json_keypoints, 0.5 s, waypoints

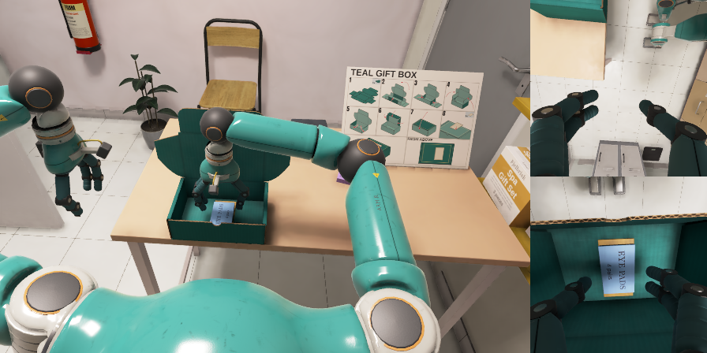R 473 66 63, 1 2 -100, -2 100 2, 72, tips 0 -45 145, 12 44 147, -12 44 147. L 355 322 182, -1 0 -100, -100 -4 1, 54, tips 0 36 146, 12 -35 147, -12 -35 147. Base. Camera -104 -53 667, 75 2 -66, 5 -100 4
{"right": {"points": [471.5, 63.9, 182.7, 473.7, 20.4, 61.9, 471.7, 112.1, 63.7], "thumb": [0.0, -44.9, 145.4], "index": [11.5, 43.9, 146.6], "middle": [-11.5, 43.9, 146.7]}, "left": {"points": [355.9, 321.6, 301.6, 318.0, 320.0, 181.9, 391.9, 323.2, 181.3], "thumb": [0.0, 36.3, 145.7], "index": [11.5, -34.6, 146.7], "middle": [-11.5, -35.0, 146.9]}, "base": [0.0, 0.0, 0.000]}

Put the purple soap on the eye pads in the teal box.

{"right": {"points": [465.2, -32.8, 227.0, 503.5, -64.0, 111.0, 466.6, 3.3, 106.3], "thumb": [0.0, -37.1, 145.4], "index": [11.5, 37.8, 146.5], "middle": [-11.5, 37.8, 146.8]}, "left": {"points": [355.9, 321.5, 301.6, 318.1, 319.9, 181.9, 391.8, 323.1, 181.3], "thumb": [0.0, 36.4, 145.6], "index": [11.5, -34.9, 146.7], "middle": [-11.5, -35.2, 147.2]}}
